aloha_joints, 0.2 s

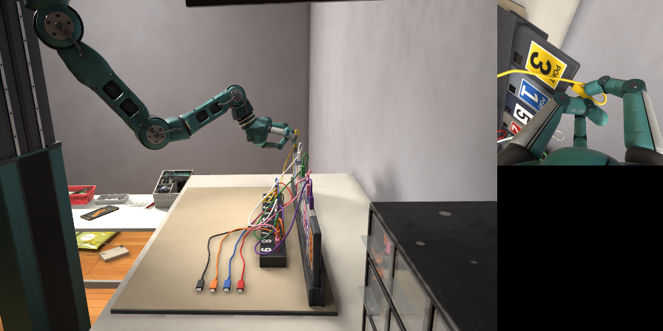R joints -39 30 86 -13 -89 26, 616 321 168, 92 18 -36, 35 6 93, 24, tips 0 29 106, 14 8 136, -14 8 136. Torso joints 731. Base. Camera 759 -858 436, -23 93 -27, 97 24 -3
[-0.681, 0.517, 1.499, -0.222, -1.560, 0.446, 0.16, 0.000, 0.029, 0.106, 0.014, 0.008, 0.136, -0.014, 0.008, 0.136, 0.731, 0.000, 0.000, 0.000]

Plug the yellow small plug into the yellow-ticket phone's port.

[-0.679, 0.516, 1.498, -0.220, -1.558, 0.444, 0.06, 0.000, 0.030, 0.106, -0.006, -0.004, 0.118, 0.006, -0.004, 0.118, 0.731, 0.000, 0.000, 0.000]
